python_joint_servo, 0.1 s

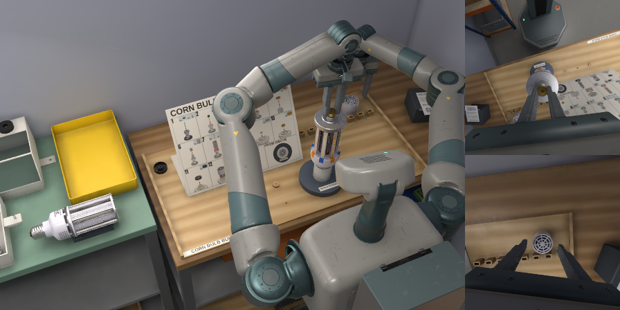R joints 96 41 -101 60 -83 87 -146, 749 -420 80, 0 0 -100, -27 -96 0, 81. L joints 111 -7 -74 77 108 -107 -99, 501 -166 330, 0 1 -100, 15 99 1, 23. Torso joints 570. Base. Camera -466 514 1468, 61 -23 -76, -38 -93 -2
right.servo_j([1.682, 0.711, -1.756, 1.049, -1.444, 1.512, -2.543])
right.gripper.move(0.081)
left.servo_j([1.937, -0.128, -1.292, 1.338, 1.877, -1.871, -1.733])
left.gripper.move(0.023)
torso.move(0.570)
base.move(0.000, 0.000, 0.000)

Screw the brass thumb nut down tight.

right.servo_j([1.683, 0.712, -1.756, 1.053, -1.445, 1.511, -2.541])
left.servo_j([1.888, -0.141, -1.224, 1.339, 1.833, -1.926, -2.383])
left.gripper.move(0.013)
